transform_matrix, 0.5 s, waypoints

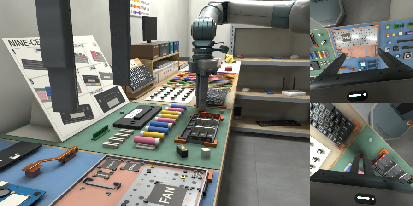R 474 -125 23, 0 0 -100, -50 86 0, 14. L 530 496 214, 0 0 -100, 0 100 0, 128. Base. Camera 376 781 277, 27 -93 -26, -96 -28 -1
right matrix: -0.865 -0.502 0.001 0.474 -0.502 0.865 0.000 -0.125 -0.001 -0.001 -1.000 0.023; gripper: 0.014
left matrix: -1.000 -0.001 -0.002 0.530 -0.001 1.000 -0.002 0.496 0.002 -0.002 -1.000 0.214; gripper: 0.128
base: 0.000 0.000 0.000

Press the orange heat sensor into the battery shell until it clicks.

right matrix: -0.972 -0.235 0.007 0.474 -0.235 0.972 -0.001 -0.123 -0.007 -0.003 -1.000 0.050; gripper: 0.008
left matrix: -1.000 -0.001 -0.001 0.530 -0.001 1.000 -0.001 0.497 0.001 -0.001 -1.000 0.215
